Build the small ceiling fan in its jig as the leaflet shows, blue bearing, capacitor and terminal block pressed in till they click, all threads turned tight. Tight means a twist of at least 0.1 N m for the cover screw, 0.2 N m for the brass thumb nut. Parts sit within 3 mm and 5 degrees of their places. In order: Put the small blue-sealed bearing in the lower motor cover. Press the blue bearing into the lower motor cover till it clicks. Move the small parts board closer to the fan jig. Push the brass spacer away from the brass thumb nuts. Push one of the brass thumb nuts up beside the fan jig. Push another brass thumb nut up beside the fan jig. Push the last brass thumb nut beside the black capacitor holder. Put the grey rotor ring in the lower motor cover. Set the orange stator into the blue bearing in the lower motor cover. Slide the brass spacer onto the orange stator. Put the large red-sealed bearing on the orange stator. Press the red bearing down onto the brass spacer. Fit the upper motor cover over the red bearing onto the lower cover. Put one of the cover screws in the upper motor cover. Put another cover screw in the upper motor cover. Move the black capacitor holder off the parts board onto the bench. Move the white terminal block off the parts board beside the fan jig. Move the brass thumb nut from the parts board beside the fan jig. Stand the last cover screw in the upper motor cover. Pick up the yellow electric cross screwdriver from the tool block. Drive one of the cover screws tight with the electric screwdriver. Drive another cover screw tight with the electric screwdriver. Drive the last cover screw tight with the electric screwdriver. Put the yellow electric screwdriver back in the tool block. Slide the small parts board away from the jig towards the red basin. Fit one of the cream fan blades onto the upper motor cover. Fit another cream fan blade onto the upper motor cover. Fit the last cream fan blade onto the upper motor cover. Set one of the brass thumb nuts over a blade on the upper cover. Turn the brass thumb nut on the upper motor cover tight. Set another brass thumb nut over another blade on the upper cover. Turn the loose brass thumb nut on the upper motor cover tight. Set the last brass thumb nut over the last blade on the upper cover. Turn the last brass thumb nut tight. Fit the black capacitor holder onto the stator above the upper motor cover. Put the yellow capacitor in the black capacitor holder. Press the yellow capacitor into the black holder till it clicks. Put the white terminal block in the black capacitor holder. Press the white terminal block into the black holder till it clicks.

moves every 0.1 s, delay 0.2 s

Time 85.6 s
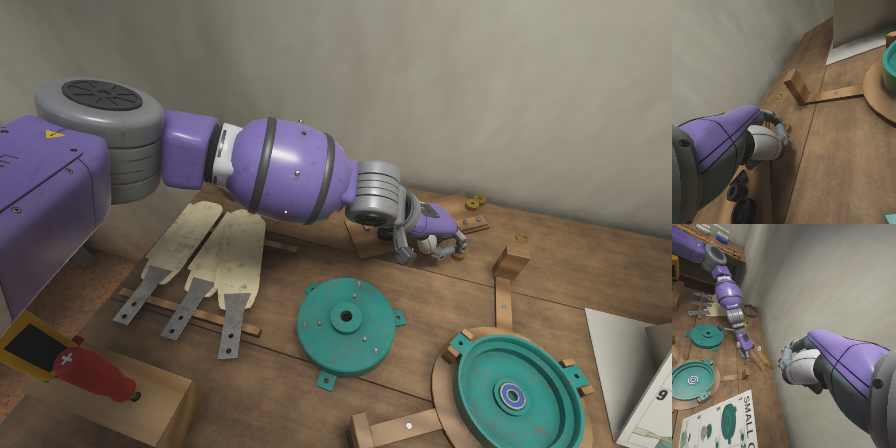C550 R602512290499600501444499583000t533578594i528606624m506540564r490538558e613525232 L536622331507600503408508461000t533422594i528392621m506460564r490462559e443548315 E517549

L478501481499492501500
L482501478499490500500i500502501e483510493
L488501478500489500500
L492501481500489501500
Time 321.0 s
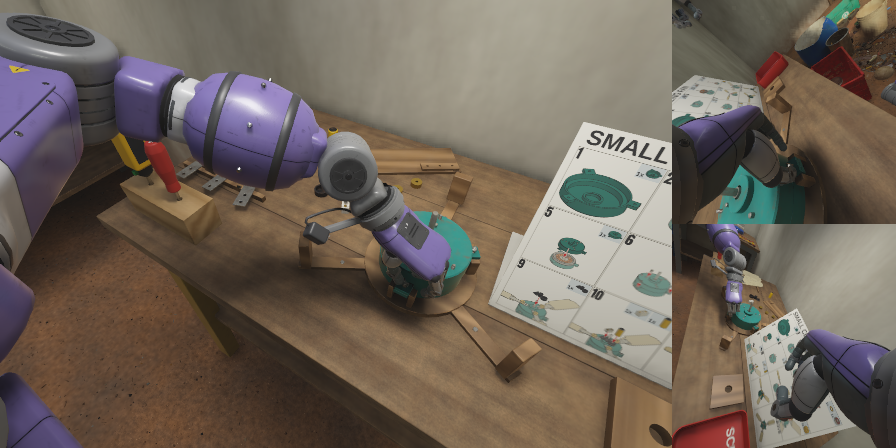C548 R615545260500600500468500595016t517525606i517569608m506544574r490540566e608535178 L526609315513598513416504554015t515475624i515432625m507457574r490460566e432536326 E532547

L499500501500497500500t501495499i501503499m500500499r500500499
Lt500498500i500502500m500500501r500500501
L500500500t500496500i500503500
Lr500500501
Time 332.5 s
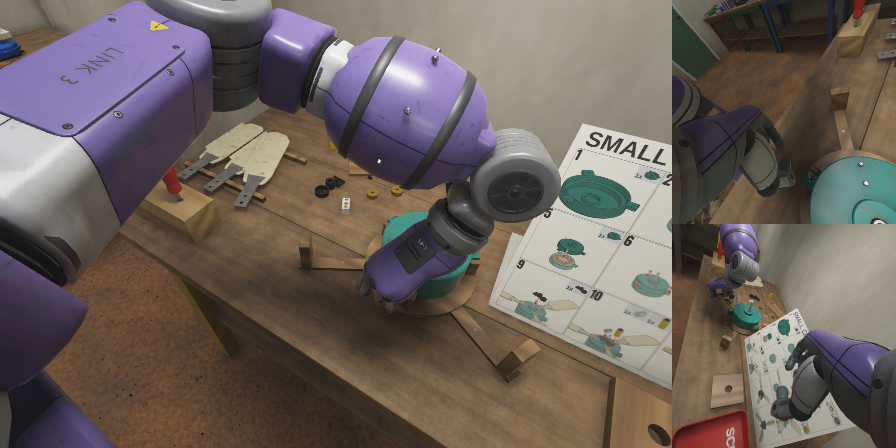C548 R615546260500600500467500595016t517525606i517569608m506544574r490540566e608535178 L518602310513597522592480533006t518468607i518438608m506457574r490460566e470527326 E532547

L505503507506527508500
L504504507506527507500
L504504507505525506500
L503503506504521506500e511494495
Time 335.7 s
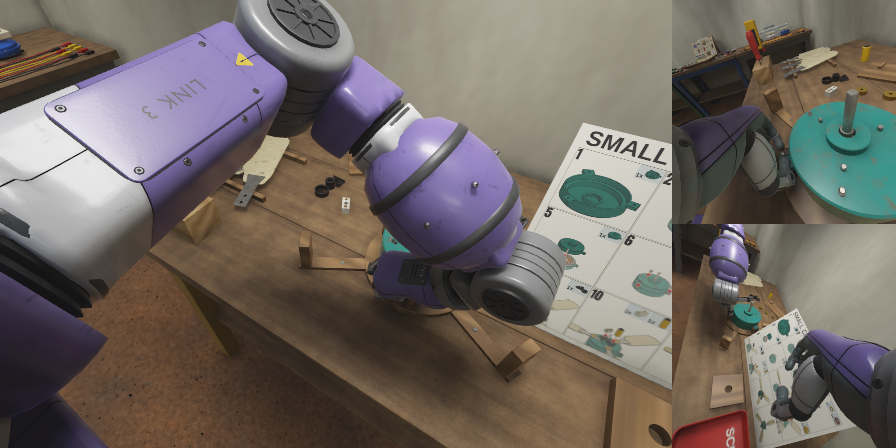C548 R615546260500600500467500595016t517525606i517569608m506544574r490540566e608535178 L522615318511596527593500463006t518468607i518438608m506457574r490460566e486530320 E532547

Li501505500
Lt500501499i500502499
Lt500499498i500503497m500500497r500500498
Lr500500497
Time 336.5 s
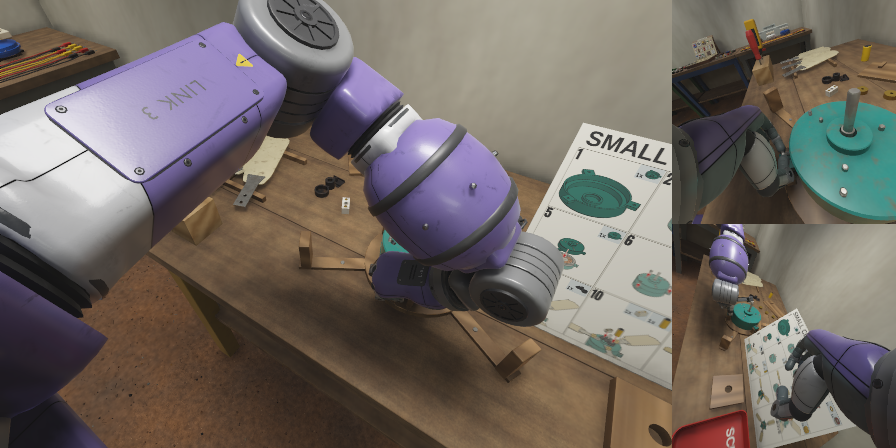C548 R615546260500600500467500595016t517525606i517569608m506544574r490540566e608535178 L522615318511596527593500463000t517465606i519444607m507457571r490460563e486531321 E532547

hold
hold
L500498500
L500496500
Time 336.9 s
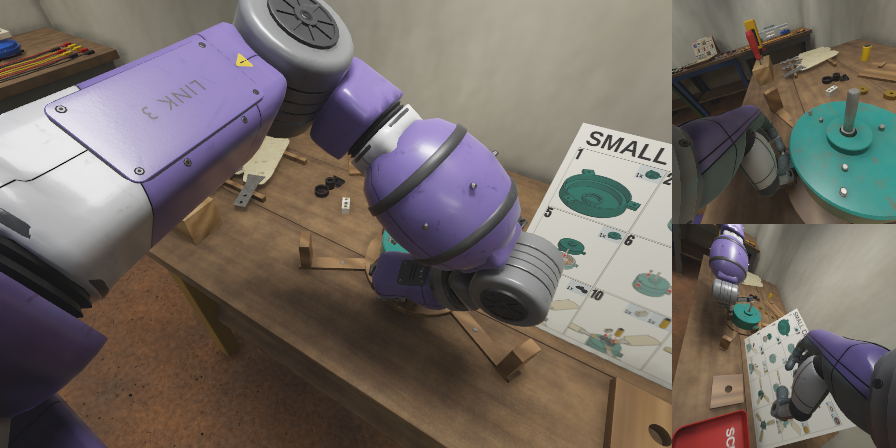C548 R615546260500600500467500595016t517525606i517569608m506544574r490540566e608535178 L522615318511596527593500463000t517465606i519443608m507457568r490459561e486531321 E532547

L499493499
L499492499
hold
hold
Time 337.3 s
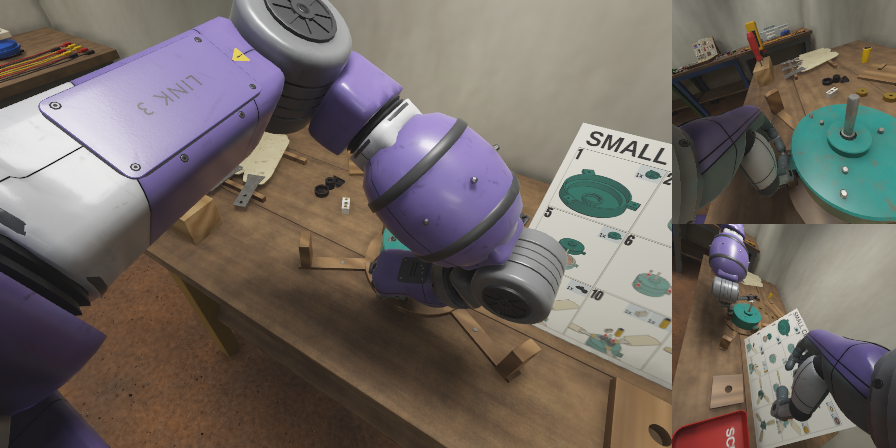C548 R615546260500600500467500595016t517525606i517569608m506544574r490540566e608535178 L522613317511596527593500463000t517464606i519443608m507457568r490459561e486530321 E532547

hold
L497496494500499499500
L493493489500498499500
L494493490499494497500
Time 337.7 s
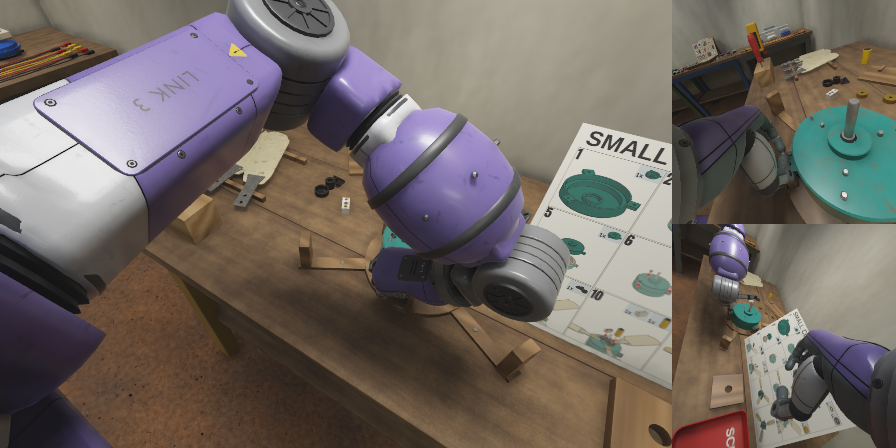C548 R615546260500600500467500595016t517525606i517569608m506544574r490540566e608535178 L522612317511596527593500463000t517464606i519443608m507457568r490459561e485529321 E532547

L496496493498488495500
L497498494498482493500
L497499493497478491500e490501504
L497498493497474489500
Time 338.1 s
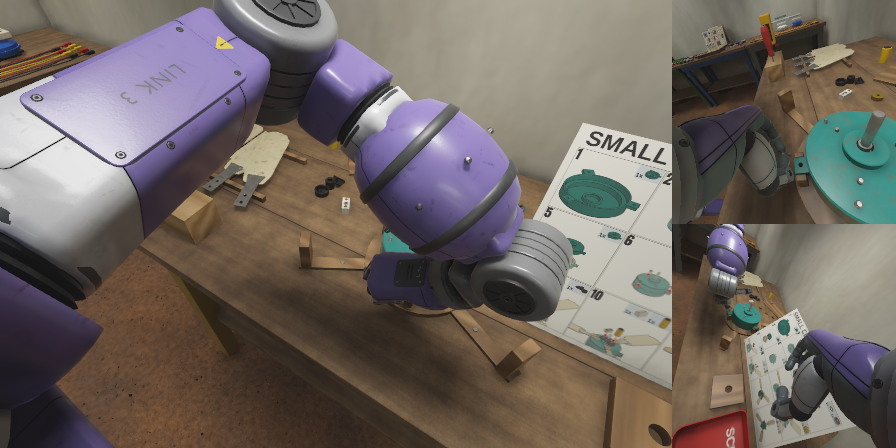C548 R615546260500600500467500595016t517525606i517569608m506544574r490540566e608535178 L519609313513595527597494475000t517464606i519443608m507457568r490459561e483528322 E532547

L497497492496472488500
L496498492496471488500
L496498491496470488500
L497498492496471488500
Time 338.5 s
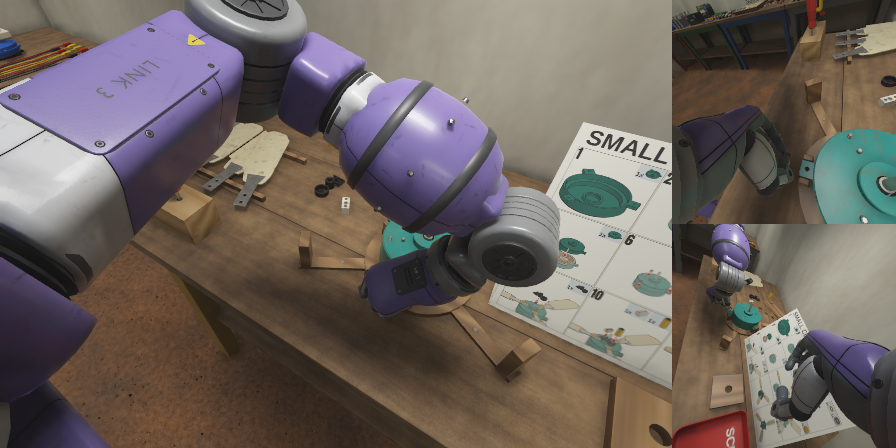C548 R615546260500600500467500595016t517525606i517569608m506544574r490540566e608535178 L518608310517594528597478513000t517464606i519443608m507457568r490459561e477529324 E532547

L498498493497472487500e472501506
L498499495497472486500e470501505
L499499498496471485500e467503504
L499500499496472485500
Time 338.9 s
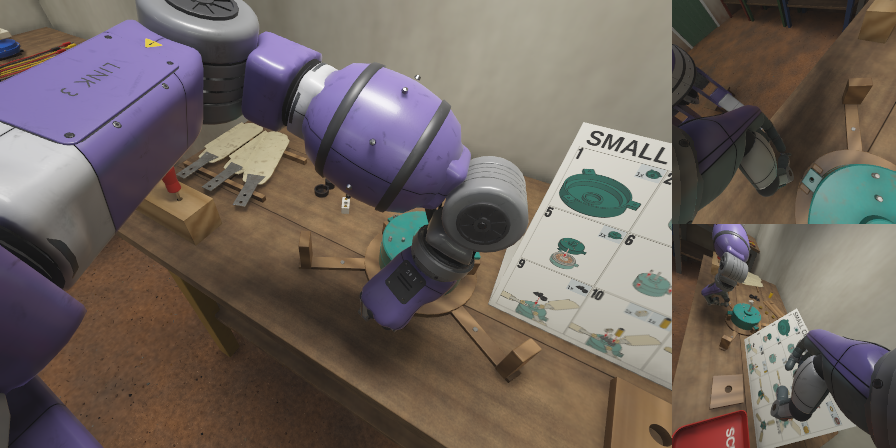C548 R615546260500600500467500595016t517525606i517569608m506544574r490540566e608535178 L517607307522592532578464551000t517464606i519443608m507457568r490459561e467531327 E532547

L499500499497473485500
L499500499497472484500
L500500500496471484500
L500500500496472484500e468506496
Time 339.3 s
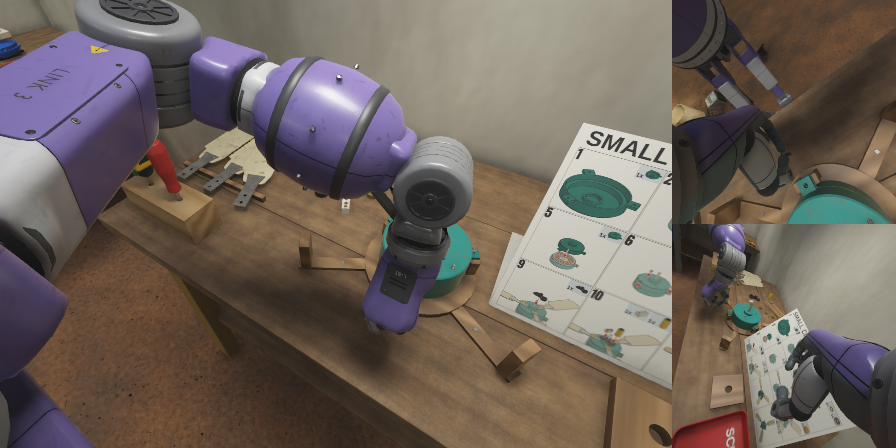C548 R615546260500600500467500595016t517525606i517569608m506544574r490540566e608535178 L517607307527589537542454578000t517464606i519443608m507457568r490459561e453533328 E532547

L501500500497473484500
L501500502496475482500
L502501504496476479500
L503502507497478476500
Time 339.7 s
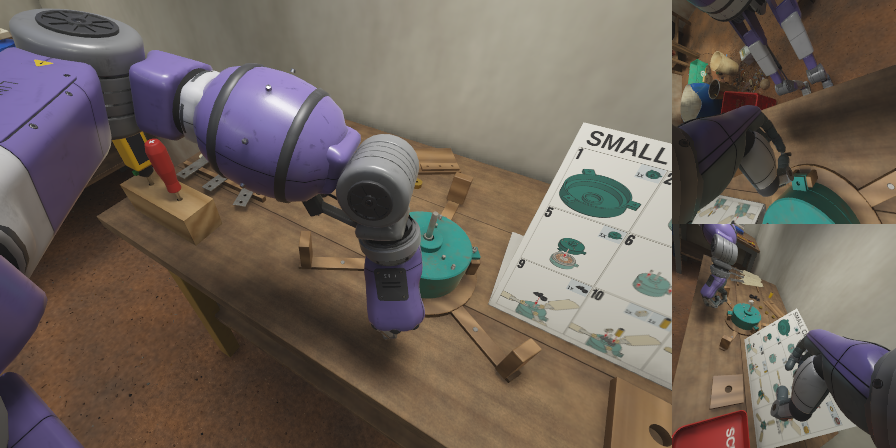C548 R615546260500600500467500595016t517525606i517569608m506544574r490540566e608535178 L518607307531584544497454589000t517464606i519443608m507457568r490459561e439535327 E532547

L504502507497480474500
L505502508497480474500
L505502508497480474500
L505502507497481475500
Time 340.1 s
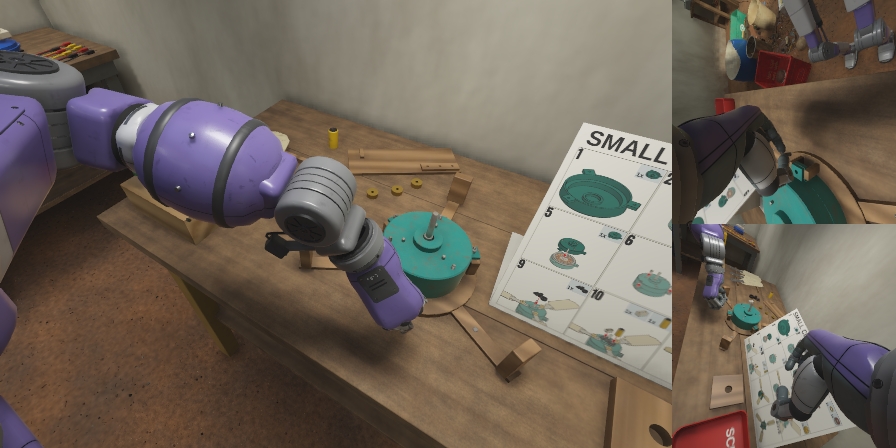C548 R615546260500600500467500595016t517525606i517569608m506544574r490540566e608535178 L520607310543574551456468584000t517464606i519443608m507457568r490459561e423542322 E532547

L504502506498482476500
L504502506498484479500
L504502506498486483500
L505503507499490487500
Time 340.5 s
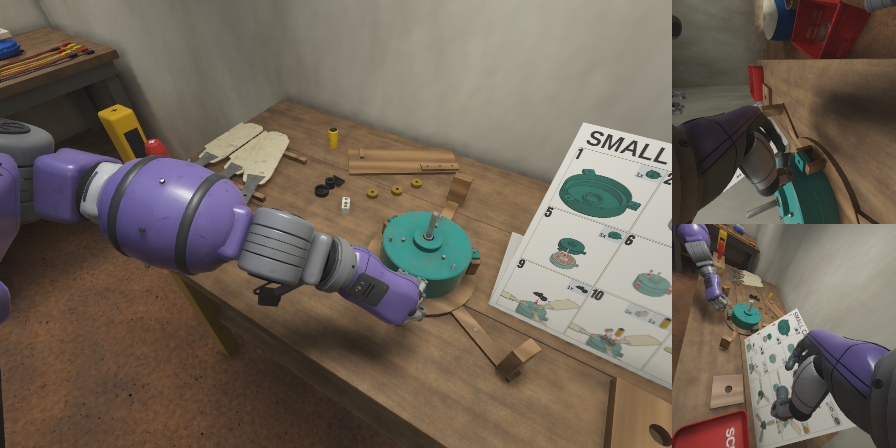C548 R615546260500600500467500595016t517525606i517569608m506544574r490540566e608535178 L522607313551561561427492568000t517464606i519443608m507457568r490459561e412553314 E532547

L506504507500493491500
L507505510500496495500
L507505511
L505503508
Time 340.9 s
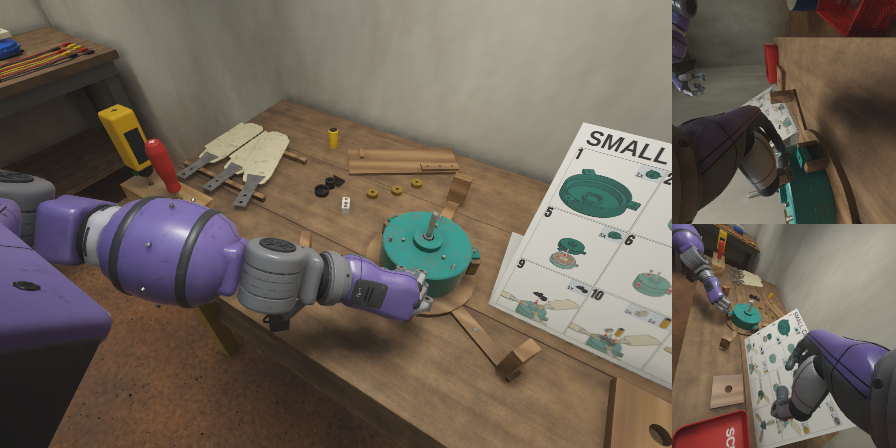C548 R615546260500600500468500595016t517525606i517569608m506544574r490540566e608535178 L524608316552554566419506558000t517464606i519443608m507457568r490459561e409563308 E532547

hold
hold
hold
hold
hold
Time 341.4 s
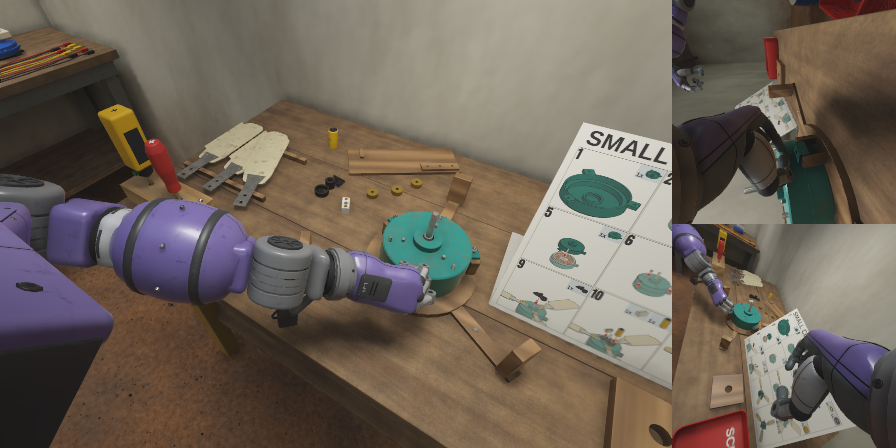C548 R615546260500600500467500595016t517525606i517569608m506544574r490540566e608535178 L526609319552553567419507558000t517464606i519443608m507457568r490459561e410565308 E532547

hold
L500503499
L500505499501500500500
L500505499
L500504500
hold
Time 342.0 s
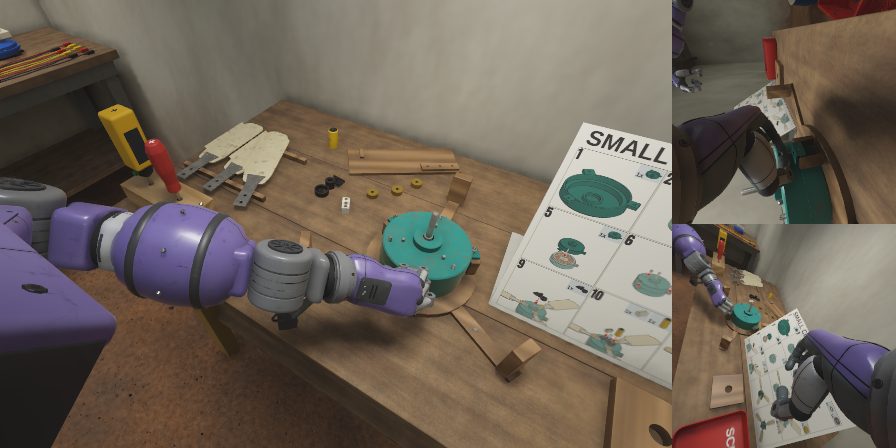C548 R615546260500600500467500595016t517525606i517569608m506544574r490540566e608535178 L526610318552553567419507558000t517464606i519443608m507457568r490459561e410566308 E532547

hold
hold
hold
hold
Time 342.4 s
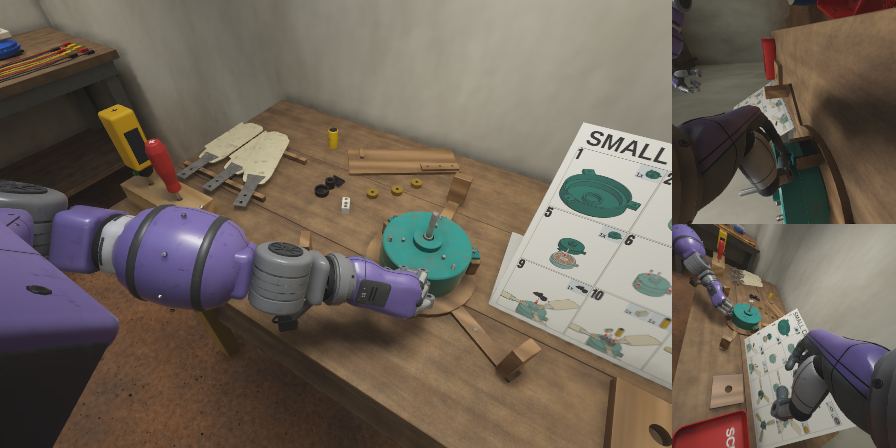C548 R615546260500600500467500595016t517525606i517569608m506544574r490540566e608535178 L526611318552553567419507558000t517464606i519443608m507457568r490459561e410566307 E532547

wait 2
L500499500
hold
L499499500
hold
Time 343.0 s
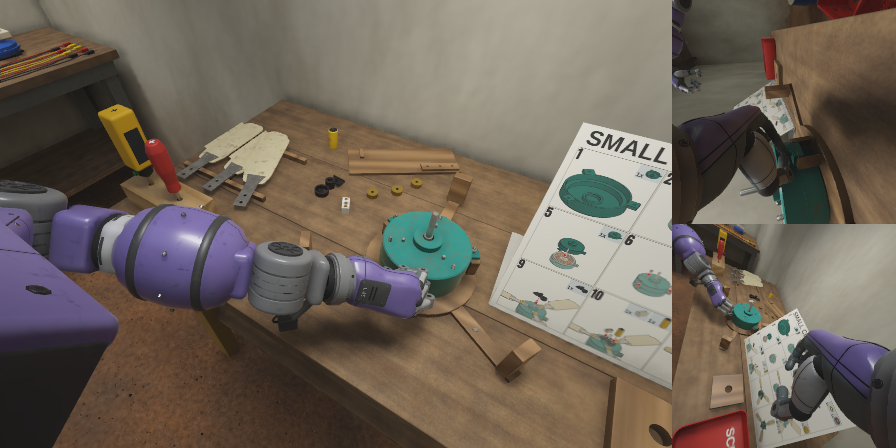C548 R615546260500600500467500595016t517525606i517569608m506544574r490540566e608535178 L526611318552553567419507558000t517464606i519443608m507457568r490459561e410566307 E532547

L499500499
L500501499
L500502500
hold
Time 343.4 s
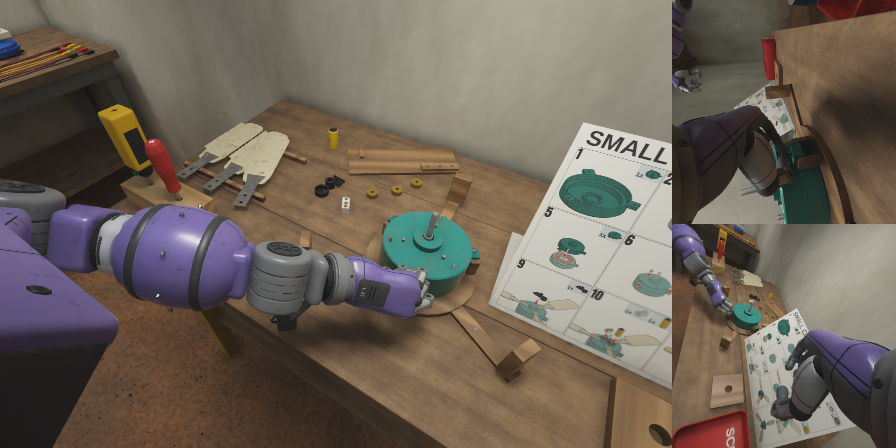C548 R615546260500600500467500595016t517525606i517569608m506544574r490540566e608535178 L525611318552553567419507558000t517464606i519443608m507457568r490459561e410566307 E532547

L500501500
hold
hold
hold
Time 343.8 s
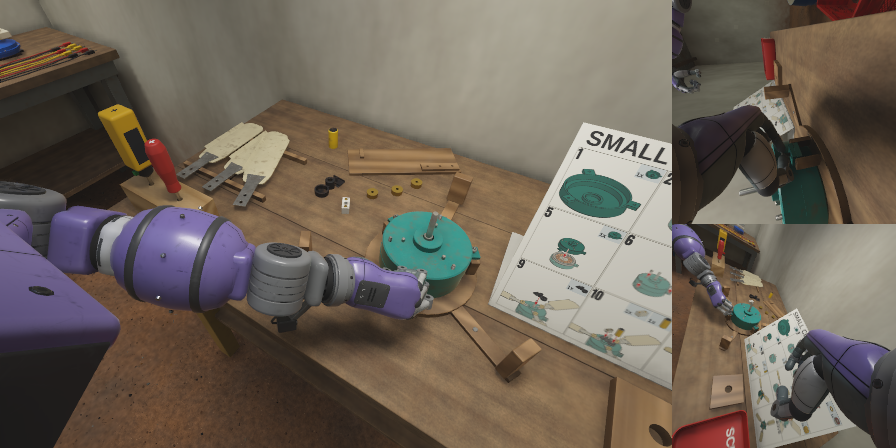C548 R615546260500600500467500595016t517525606i517569608m506544574r490540566e608535178 L525612318552553567419507558000t517464606i519443608m507457568r490459561e410566307 E532547

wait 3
L500501500
L500502500
hold
Lt501499500
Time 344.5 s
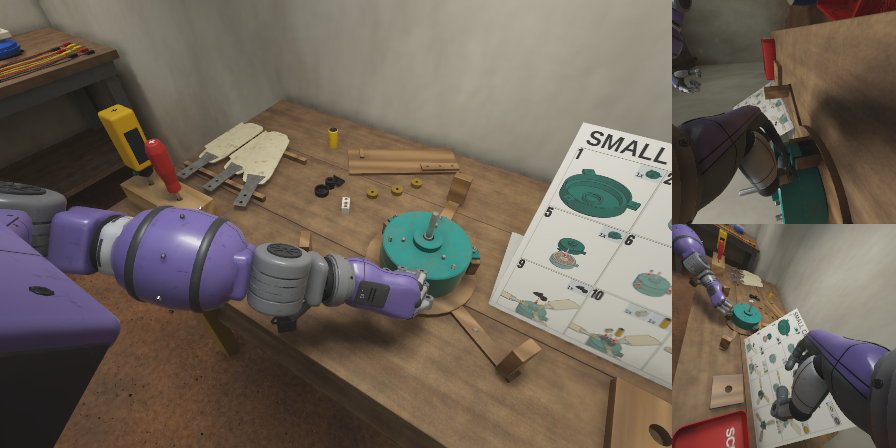C548 R615546260500600500467500595016t517525606i517569608m506544574r490540566e608535178 L525612318552553567419507558000t517464606i519443608m507457568r490459561e410567307 E532547

Lt500499500i500501500
Lt500501500i500499500
Li500498500
Lt500502500i500497500
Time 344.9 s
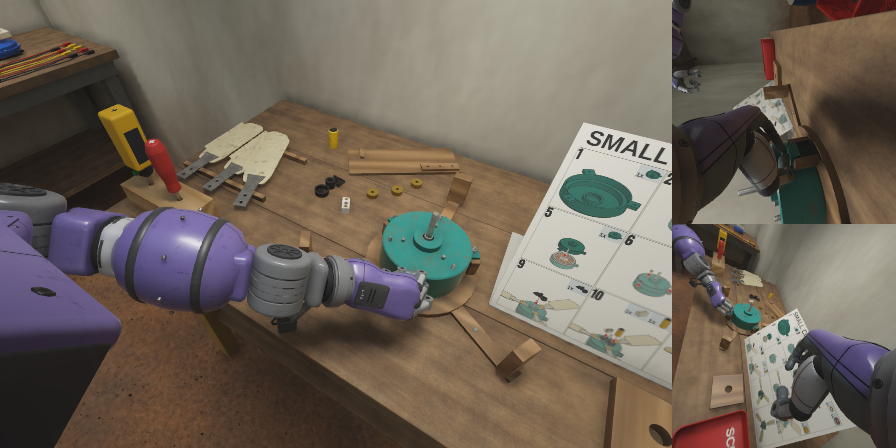C548 R615546260500600500467500595016t517525606i517569608m506544574r490540566e608535178 L525612318552553567419507558000t518465606i519444607m507457568r490459561e410567307 E532547

Lt500503500i500497500
Lt500505500i499494500m500500501r500500501
Lm500500503r500501503
Lt500502500m500500504r500501504
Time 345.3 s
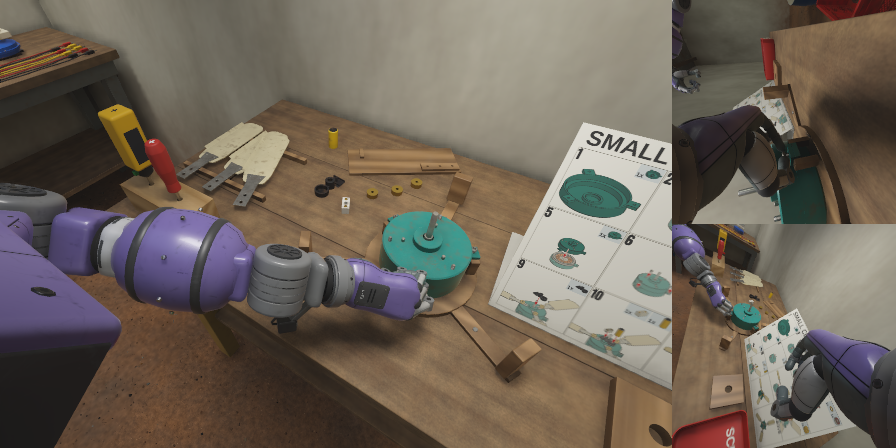C548 R615546260500600500467500595016t517525606i517569608m506544574r490540566e608535178 L525612318552553567419507558003t517467606i519441608m507457568r490459561e410567307 E532547

Lm500500504
Lr500500502
Lm500500502
Lr500500501
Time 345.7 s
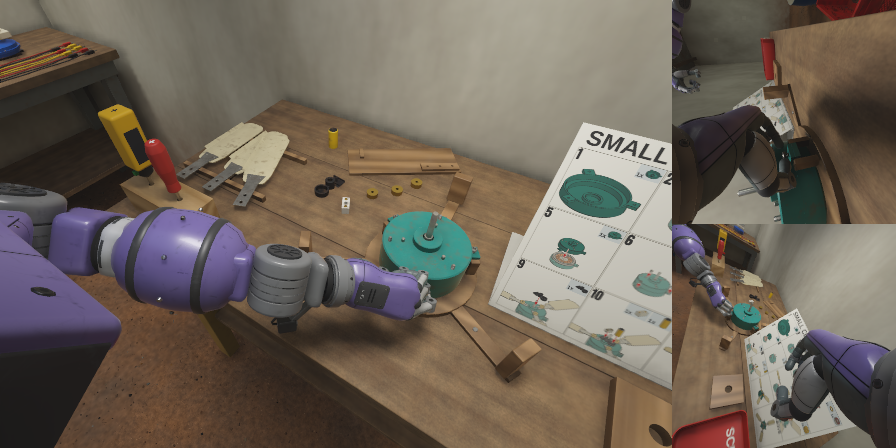C548 R615546260500600500467500595016t517525606i517569608m506544574r490540566e608535178 L525612318552553567419507558009t517470606i518436608m507457573r490460565e410567307 E532547

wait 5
L500491500
L500481500
L500472500498500501500
L500471500496500502500
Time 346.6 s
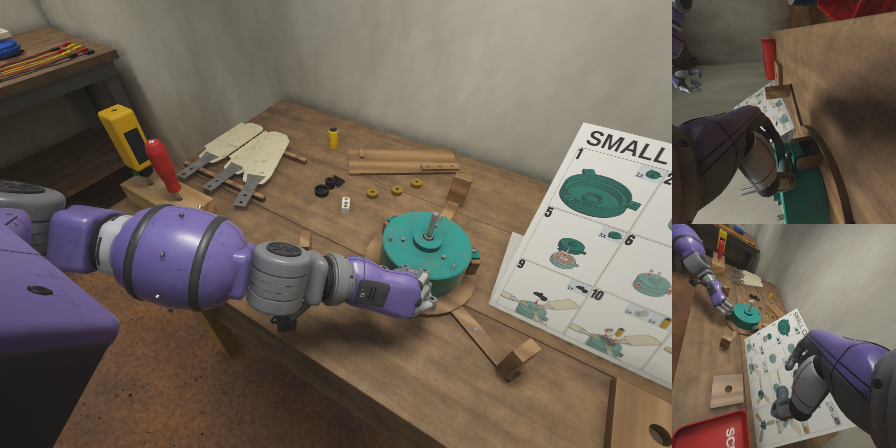C548 R615546260500600500467500595016t517525606i517569608m506544574r490540566e608535178 L525610318552553567419507558009t517470606i518436608m507457574r490460566e410566307 E532547

L500478501492500505500
L500488501488500509500
L500492500486500511500
L500493500485500511500
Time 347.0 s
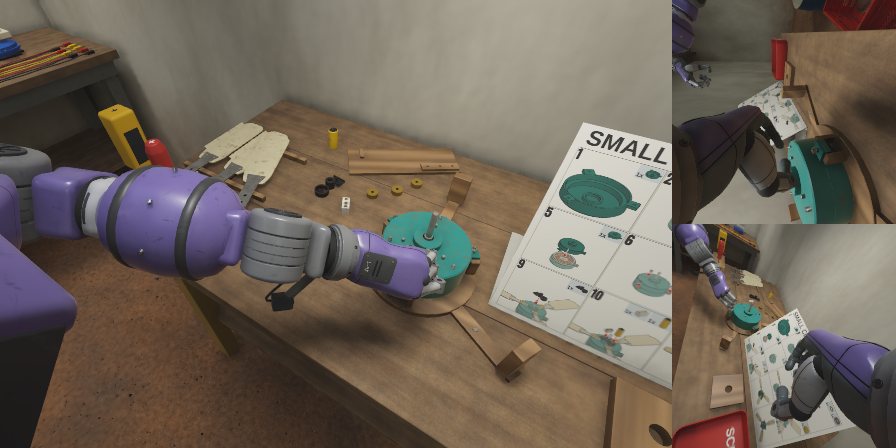C548 R615546260500600500468500595016t517525606i517569608m506544574r490540566e608535178 L525600318549561563418507557009t517470606i518436608m507457574r490460566e410558312 E532547

L501493500485500511500
L501492500485500511500e514478513
L501492500484500512500
L500493500484500512500
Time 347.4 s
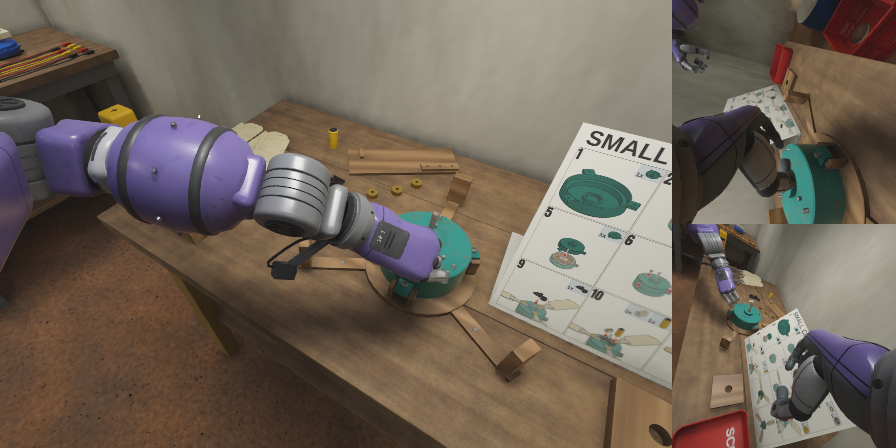C548 R615546260500600500467500595016t517525606i517569608m506544574r490540566e608535178 L525598318538579549417505556009t517470606i518436608m507457574r490460566e415549317 E532547

L500493500484500512500
L501493500484500511500
L501494500484500511500
L501494501484500511500
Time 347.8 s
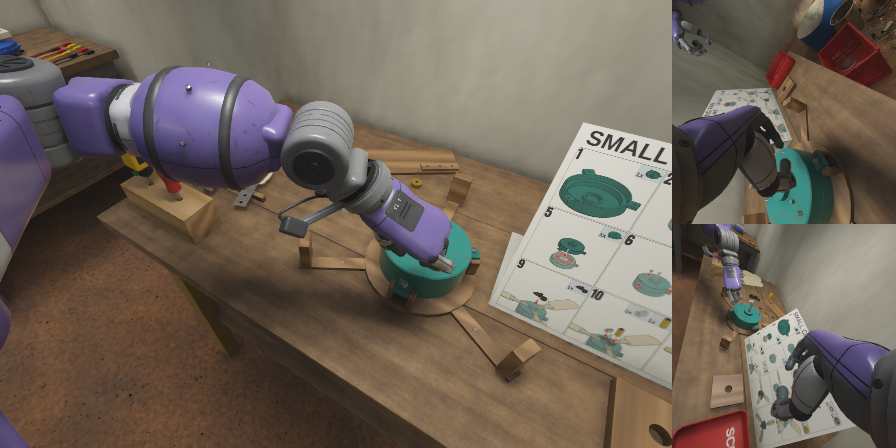C548 R615546260500600500467500595016t517525606i517569608m506544574r490540566e608535178 L524595318523593530417503555009t517470606i518436608m507457574r490460566e421542321 E532547

L501493501485500511500
L501494500487500510500
L501496500490500508500
L501497500493500505500
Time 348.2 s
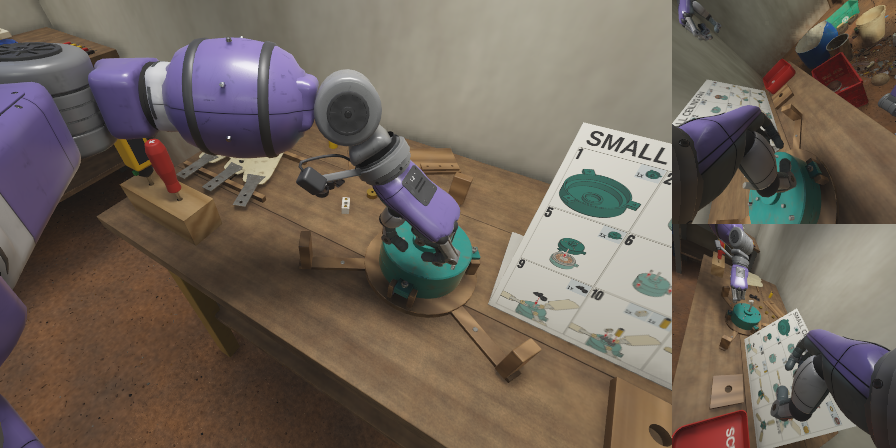C548 R615546260500600500467500595016t517525606i517569608m506544574r490540566e608535178 L524593317507599509416501555009t517470606i518436608m507457574r490460566e428540324 E532547

L500499500496500503500
hold
hold
hold
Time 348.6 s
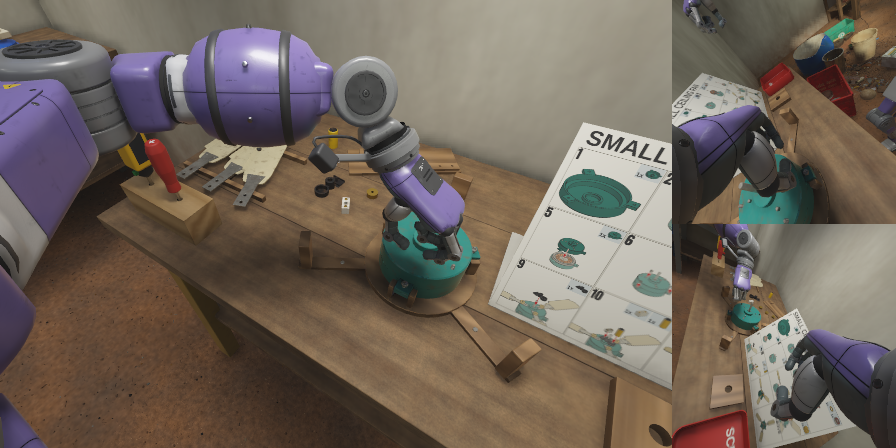C548 R615546260500600500467500595016t517525606i517569608m506544574r490540566e608535178 L524592317500600500416500555009t517470606i518436608m507457574r490460566e432540326 E532547

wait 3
Lt500501502i500499503m500500501
Lt501507509i499491511m499499509r500501505
Lt501522517i500476517m498486534r499499525
Lt498534515i502467513m498463547r498473550
Lt500533507i504473505m498442538r498446550
Lt498520500m499456517r498437528
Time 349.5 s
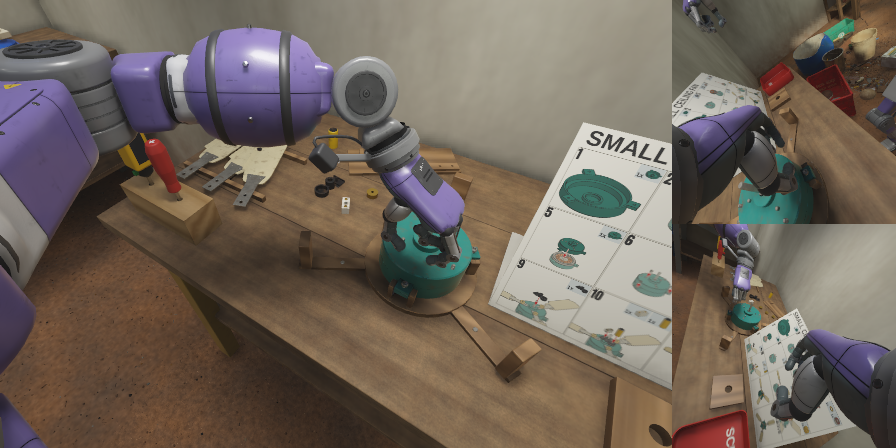C548 R615546260500600500467500595016t517525606i517569608m506544574r490540566e608535178 L524592317500600500416500555024t518479616i517424620m506456587r490462574e433540326 E532547

Lt498509499i502493499m500474502r500463506
Li501496499m500488499r500481498
Lm500493500
L498495501500499500500t500489501i500509501m500508500r500503499
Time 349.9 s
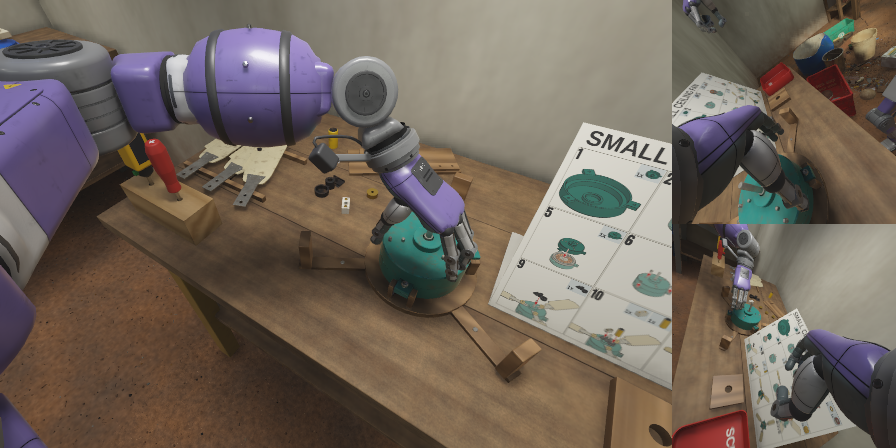C548 R615546260500600500467500595016t517525606i517569608m506544574r490540566e608535178 L524592317500600500416500555096t516511623i520397625m504401626r488400623e433540326 E532547

L495486502500498500500t500485501i500515501m500512500r500510499
L485481507500494499500t500485501i500514501m500512500r500510499e482488495
L469483515500488500500t500488500i500511500m500511500r500511500
L456486521500484500500t500494500i500505500m500511500r500512500
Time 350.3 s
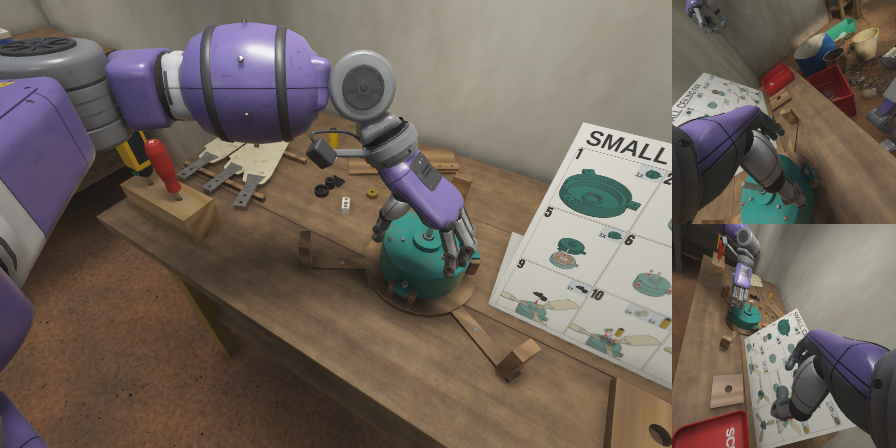C548 R615546260500600500467500595016t517525606i517569608m506544574r490540566e608535178 L523589317500600500416500554084t515503624i521404626m504403625r488401622e431539325 E532547

L450489523500482500500t500495500i500504500m500505500r500505500
L450489523500481500500t500499500i501500500m500499500r500505500
L450490524499481500500t500495500i500502500m500499500
L450490524499481500500t500499500m500503500r500502500
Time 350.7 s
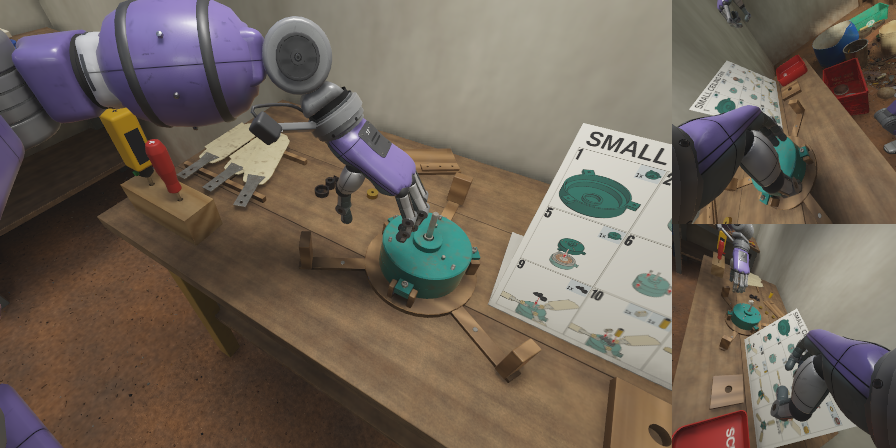C548 R615546260500600500467500595016t517525606i517569608m506544574r490540566e608535178 L508583325501600501406501535062t515492624i521414625m504415625r488414621e414536319 E532547

L450490524500481501500t500498500m500502500r500501500
L450489524500481501500t500497500i500503500m500502500
L450489524500481500500t500501500i500501500m500501500
L451489523500482500500
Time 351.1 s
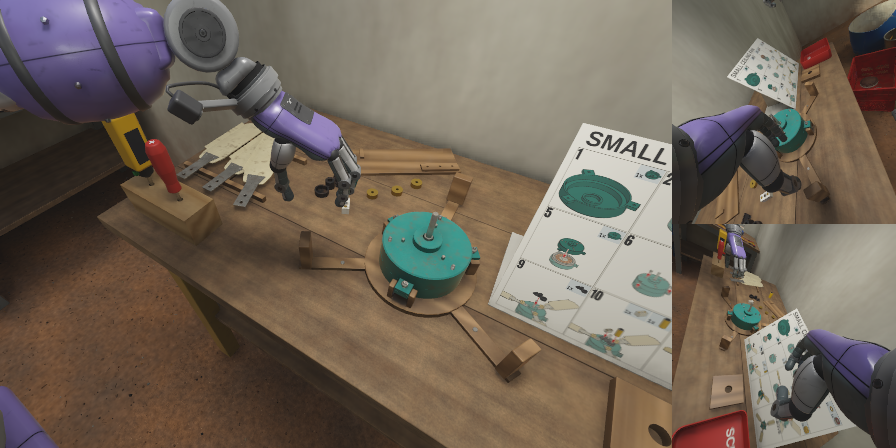C548 R615546260500600500467500595016t517525606i517569608m506544574r490540566e608535178 L487579335501600500400501508059t515489624i521415626m504416625r488416622e397534306 E532547

L451489523500482501500
L450490524500482501500e484499477
L449489525500481500500e487501480
L450489524500481500500e489502481
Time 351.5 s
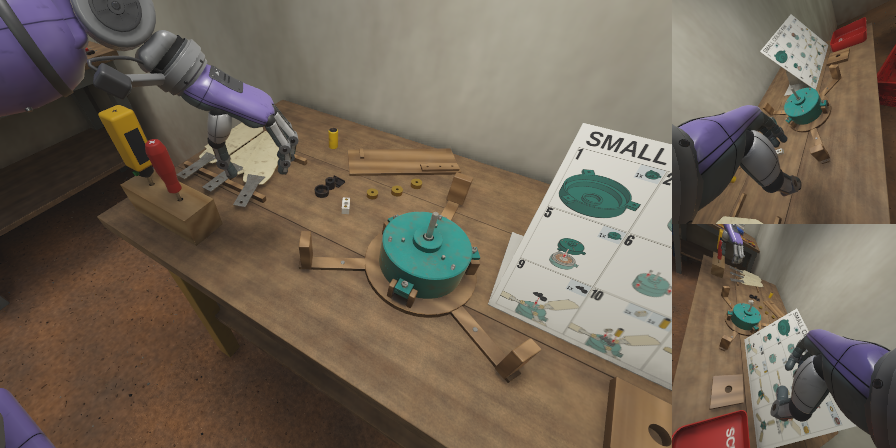C548 R615546260500600500467500595016t517525606i517569608m506544574r490540566e608535178 L466574345501600500402501481058t515489624i521417626m504416625r488416622e387532295 E532547

L451489523500481500500e492500485
L451491523500482501500e494500488
L450489524500481501500e496501492
L450489524500481501500e497501493
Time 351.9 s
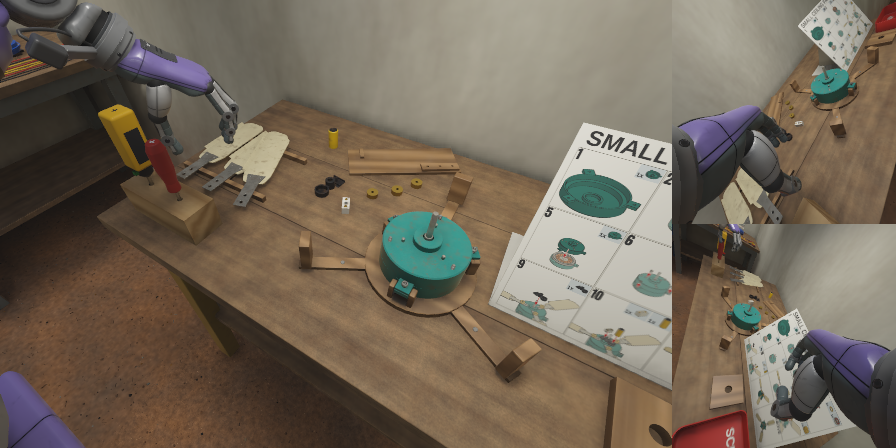C548 R615546260500600500467500595016t517525606i517569608m506544574r490540566e608535178 L445570356501600500411501455058t515490624i521417625m504416625r488416622e382532287 E532547

L450489524500481500500
L450490523500482500500
L453490523500482501500
L460491520500484501500
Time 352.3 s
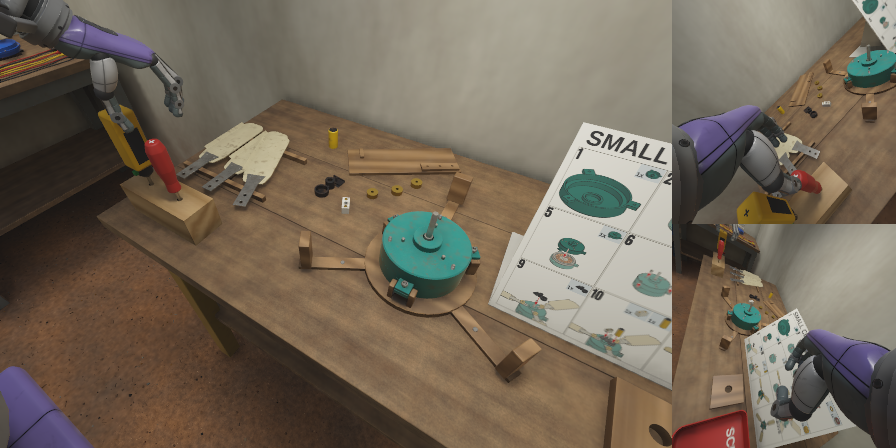C548 R615546260500600500467500595016t517525606i517569608m506544574r490540566e608535178 L424565366501600500426501433058t515490624i521417625m504416625r488416622e381532284 E532547

L472494514500489501500
L483497508500494501500
L493498503
L499499501501499500500
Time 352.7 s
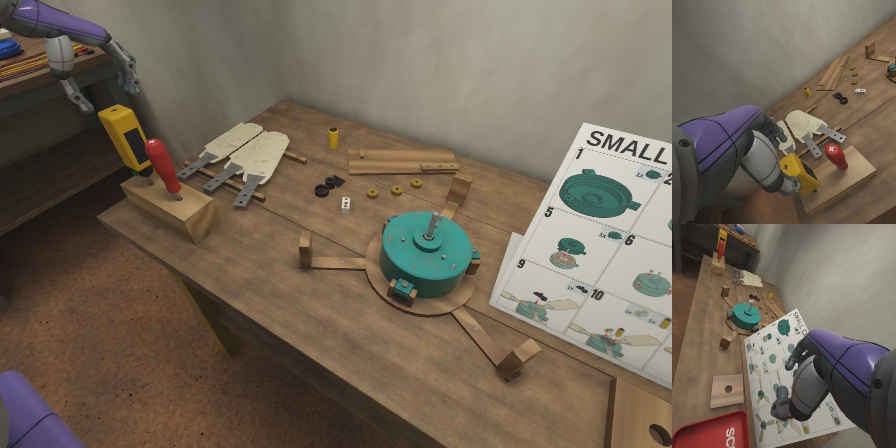C548 R615546260500600500468500595016t517525606i517569608m506544574r490540566e608535178 L408561374501600500442500418058t515490624i521417625m504416625r488416622e382531286 E532547

hold
hold
hold
hold
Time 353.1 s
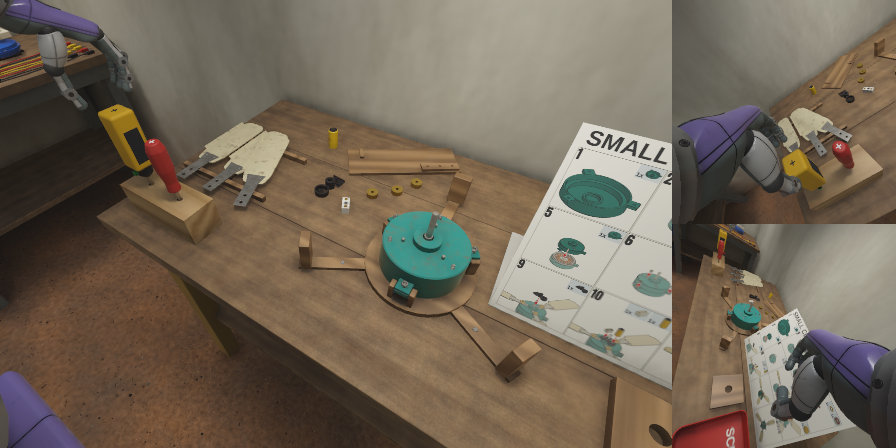C548 R615546260500600500468500595016t517525606i517569608m506544574r490540566e608535178 L406561375501600500445501417058t515490624i521417625m504416625r488416622e382531286 E532547

hold
L500509500
L500517500
L500523500
L500526501
L500527501
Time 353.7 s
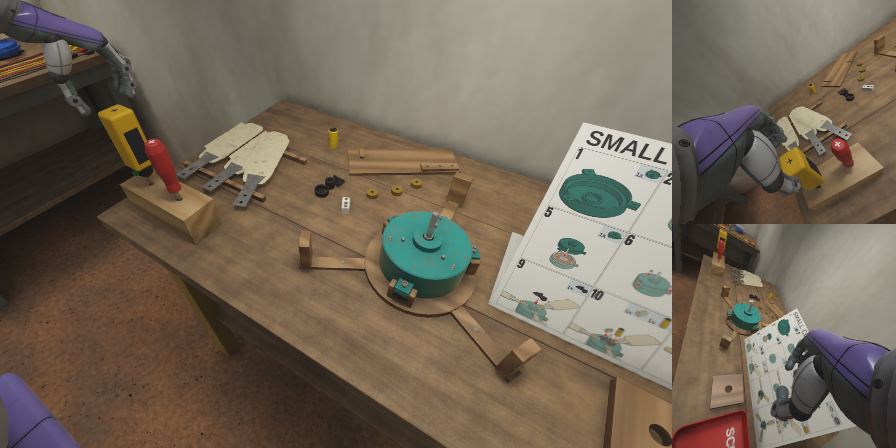C548 R615546260500600500467500595016t517525606i517569608m506544574r490540566e608535178 L406564375500600500444501417058t515490624i521417625m504416625r488416622e382531285 E532547

L500527500
L500524500499500501500
L500521500
L500516501
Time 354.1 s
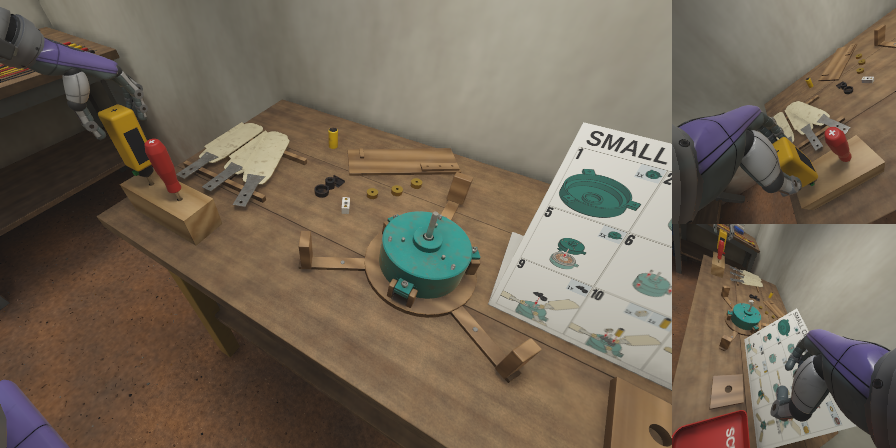C548 R615546260500600500467500595016t517525606i517569608m506544574r490540566e608535178 L406575376501600500444501417058t515490624i521417625m504416625r488416622e381531284 E532547

L500511500
L500505500
hold
L500500500
